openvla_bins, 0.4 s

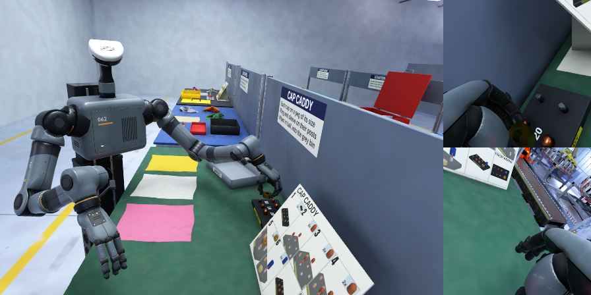R -310 295 719, -6 94 33, 74 27 -62, 96, tips 17 -13 122, 29 106 123, 6 107 125, -18 107 121. L 197 197 1128, -7 94 34, -93 -18 32, 30, tips 17 -22 123, 26 -69 124, 6 -70 125, -14 -43 57. Base. Camera 665, 6 -94 -33

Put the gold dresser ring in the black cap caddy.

128 128 128 128 128 128 255 128 128 128 128 128 128 128 128 128 128 128 128 135 157 81 129 140 132 41 128 128 128 128 128 128 128 128 128 128 128 128 128 128 128
